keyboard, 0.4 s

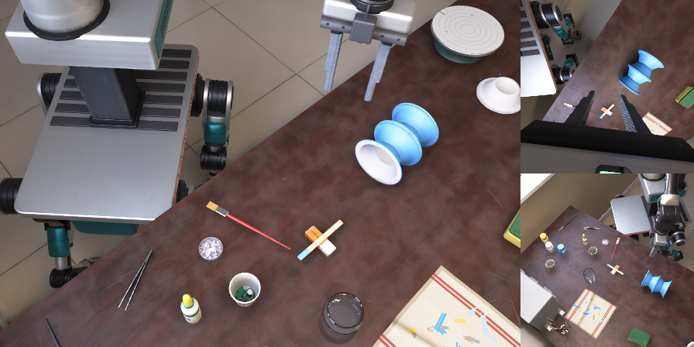R 157 622 567, -4 99 -10, 95 0 -30, 59. Camera 848, 1 85 53, 100 -1 0

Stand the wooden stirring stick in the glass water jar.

> a2 f66 s69 k6 e16 j3 x27
